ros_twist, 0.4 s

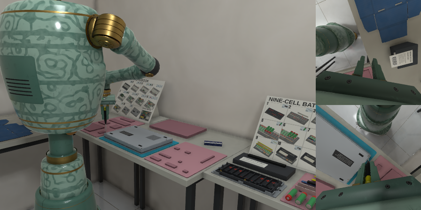R 333 17 121, 1 0 -100, -53 85 -1, 12. L 264 387 199, 1 0 -100, 76 64 1, 22. Base. Camera -785 -831 506, 88 42 -22, 43 -90 1

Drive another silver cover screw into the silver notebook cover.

right_twist: {linear: {x: 0.001, y: -0.002, z: -0.001}, angular: {x: -0.01, y: 0.00, z: 2.22}}
right_gripper: {position: 0.000}
left_twist: {linear: {x: 0.000, y: 0.000, z: 0.000}, angular: {x: 0.00, y: 0.00, z: 0.00}}
left_gripper: {position: 0.022}
cmd_vel: {linear: {x: 0.000, y: 0.000}, angular: {z: 0.000}}
